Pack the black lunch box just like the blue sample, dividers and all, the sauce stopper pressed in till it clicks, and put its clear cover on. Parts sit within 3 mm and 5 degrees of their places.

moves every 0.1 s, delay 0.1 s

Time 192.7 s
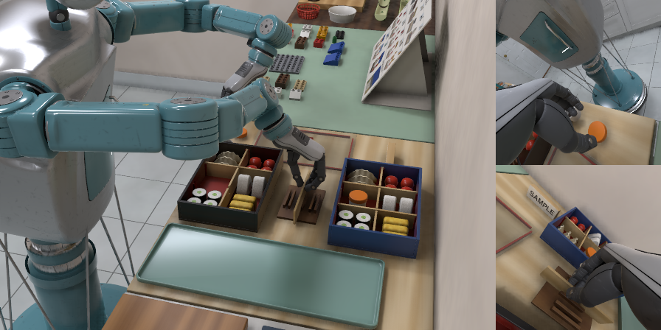C534 R529687512500600500596500471002t515537624i521554626m504554626e475620455 L493682582500600500577500564048t515485625i521421626m504422625e462638640

Rt501507497i499496497
Rt501510496i499494497m500499498
Ri500495498
Ri500494498m500497498
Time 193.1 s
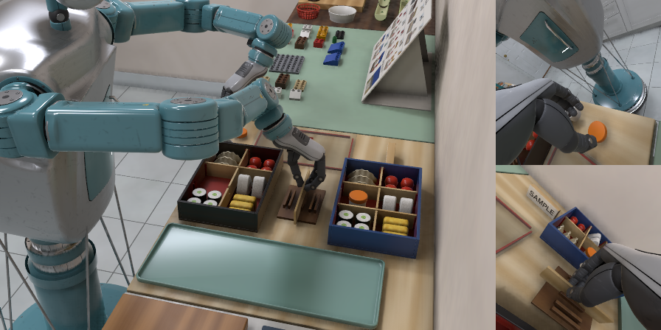C534 R529687512500600500596500471000t515538624i521553625m504554625e475620455 L493682582500600500577500564048t515485625i521421626m504422625e462638640

R500497500m500497499e500494501
R500491500i499493498
R500481500
R500472500
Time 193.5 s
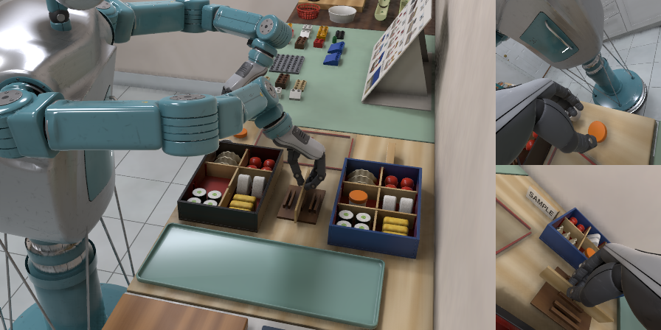C534 R529686512500600500596500471000t515538624i521553625m504554625e475618455 L493682582500600500577500564048t515485625i521421626m504422625e462638640

R499470500
R497473500
R491482500500496500500
R482490499500490500500e495489486
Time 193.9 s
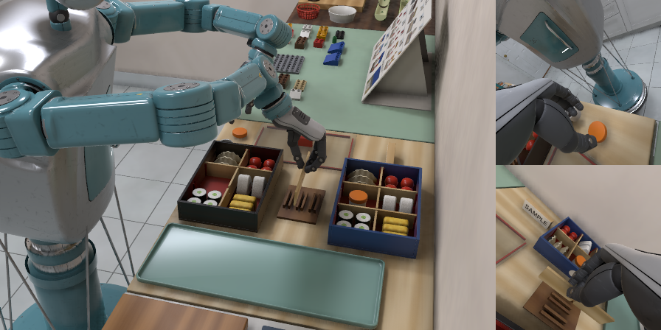C534 R529674512501600500596499471000t515538624i521552626m504554625e474612454 L493682582500600500577500564048t515485625i521421626m504422625e462638640

R474496499500482500500
R469499499500472501500
R466500499500465501500
R465500499500463500500e485499464
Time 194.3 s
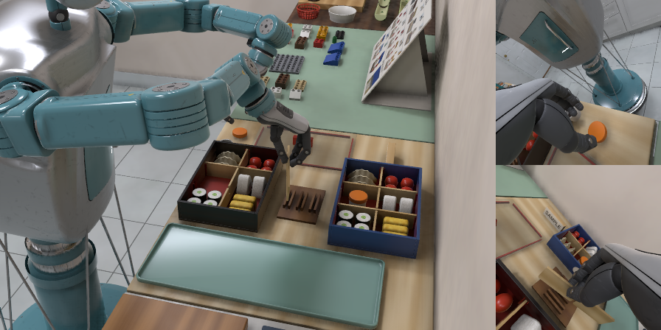C534 R519671512500600500600500497000t515538624i521552626m504554625e471609444 L493682582500600500577500564048t515485625i521421626m504422625e462638640

R464500499500463500500e484498467
R465500499500463501500
R465501499500463501500
R465500499500463501500
